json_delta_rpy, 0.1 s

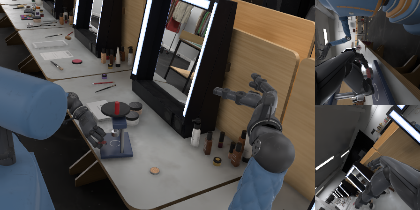R 609 -129 516, -8 100 4, 100 8 3, 96, tips 17 -13 122, 29 106 123, 6 107 125, -18 107 121. L 488 416 50, 65 -32 -69, 30 94 -14, 18, tips 17 -22 108, 26 -69 109, 6 -44 68, -13 -42 60. Camera 83 -634 822, 46 75 -47, 87 -49 7

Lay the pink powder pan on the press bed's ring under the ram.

{"right": {"position": {"x": 0.0, "y": -0.1, "z": 0.0}}, "left": {"position": {"x": 2.2, "y": 5.5, "z": -2.6}, "rotation": {"roll": -0.2, "pitch": 0.0, "yaw": -0.6}, "grip": 0.03, "index": {"index_x": 0.0, "index_y": 1.0, "index_z": -0.3}, "middle": {"middle_x": 0.0, "middle_y": 0.0, "middle_z": -1.1}}}
